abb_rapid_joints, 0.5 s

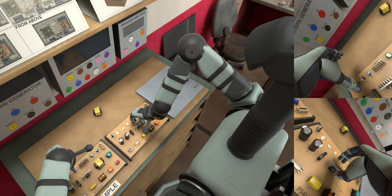R joints 127 -9 36 121 38 27 25, 449 -37 73, 2 0 -100, 100 7 2, 29, tips 13 19 104, 20 60 106, 5 61 105, -8 34 55. L joints 137 57 35 116 45 14 -39, 508 302 156, 0 0 -100, -100 0 0, 81, tips 13 10 103, 18 -89 104, 3 -89 105, -11 -90 102. Torso joints 708. Base. Camera 93 338 904, 40 -49 -78, -75 -66 3
T_ROB_R: MoveAbsJ [126.9,-9.2,35.5,121.1,38.2,27.5,24.5], vmax, fine, tool0;
T_ROB_R: g_MoveTo 29.3;
T_ROB_R: Set_thumb [12.6,18.5,104.2];
T_ROB_R: Set_index [19.9,60.3,105.6];
T_ROB_R: Set_middle [5.0,60.5,105.0];
T_ROB_R: Set_ring [-8.1,33.5,54.9];
T_ROB_L: MoveAbsJ [136.7,56.8,35.1,116.3,44.6,13.9,-39.0], vmax, fine, tool0;
T_ROB_L: g_MoveTo 80.6;
T_ROB_L: Set_thumb [12.6,10.3,103.3];
T_ROB_L: Set_index [17.8,-89.0,104.3];
T_ROB_L: Set_middle [3.4,-89.5,105.3];
T_ROB_L: Set_ring [-10.6,-90.1,102.1];
Set_torso [708.0];
Set_base [0.0,0.0,0.0];

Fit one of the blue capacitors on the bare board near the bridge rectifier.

T_ROB_R: MoveAbsJ [130.4,3.9,26.0,124.7,34.2,27.0,20.1], vmax, fine, tool0;
T_ROB_R: g_MoveTo 29.2;
T_ROB_R: Set_thumb [12.7,18.3,104.2];
T_ROB_R: Set_index [19.9,60.4,105.5];
T_ROB_R: Set_middle [5.0,60.1,105.0];
T_ROB_R: Set_ring [-8.1,33.6,55.1];
Set_base [-0.2,0.0,0.0];
